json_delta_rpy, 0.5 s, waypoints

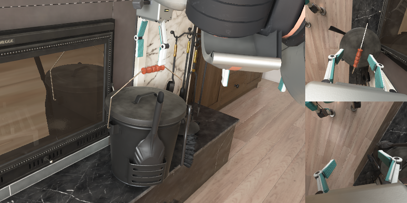R 545 102 453, 0 0 -100, 0 100 0, 144. L 702 390 468, -1 0 -100, 69 72 -1, 90. Camera -263 374 751, 91 0 -41, 4 -100 9

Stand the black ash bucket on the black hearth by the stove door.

{"right": {"position": {"x": -0.1, "y": 0.0, "z": -0.3}}, "left": {"position": {"x": 18.7, "y": -2.0, "z": -2.9}, "rotation": {"roll": 0.1, "pitch": -0.7, "yaw": -3.0}}}
